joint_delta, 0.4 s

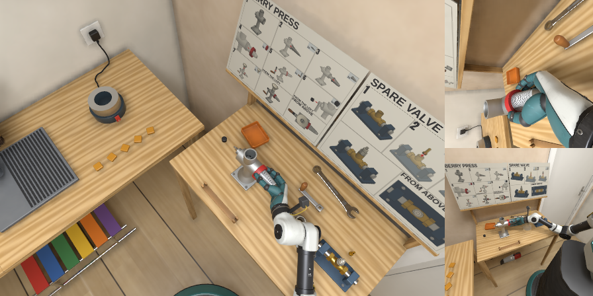R joints 15 20 98 -140 44 -79, 601 -151 984, 66 75 -1, 60 -54 -60, 51, tips 15 14 124, 22 79 125, 4 82 125, -13 75 122, -28 76 110. Torso joints 348. Base. Camera 183 -70 1968, 45 6 -89, 12 -99 0

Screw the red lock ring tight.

R542515473563622610485t503535491i499480496m501487497r500499500l500500500 B500500500
